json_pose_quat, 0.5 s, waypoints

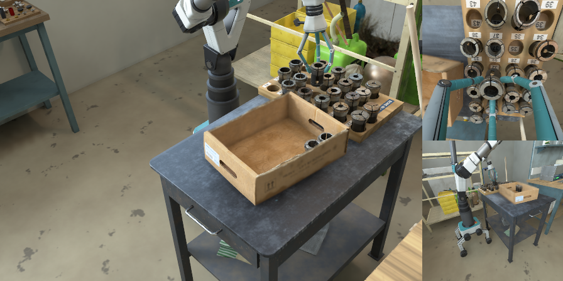R 499 36 928, 20 -7 -98, 48 87 3, 48, tips 0 -30 199, 23 13 199, -30 17 199. Base. Camera 1325 -1201 1771, -60 50 -62, 68 73 -8
{"arm": {"position": [0.499, 0.036, 0.928], "rotation": [0.108, 0.251, 0.962, -0.010], "gripper": 0.048, "thumb": [0.000, -0.030, 0.199], "index": [0.023, 0.013, 0.199], "middle": [-0.030, 0.017, 0.199]}, "base": [0.000, 0.000, 0.000]}

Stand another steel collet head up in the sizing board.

{"arm": {"position": [0.498, 0.036, 0.866], "rotation": [0.117, 0.247, 0.962, -0.010], "gripper": 0.033, "thumb": [0.000, -0.011, 0.194], "index": [0.001, 0.000, 0.191], "middle": [-0.004, -0.001, 0.191]}}
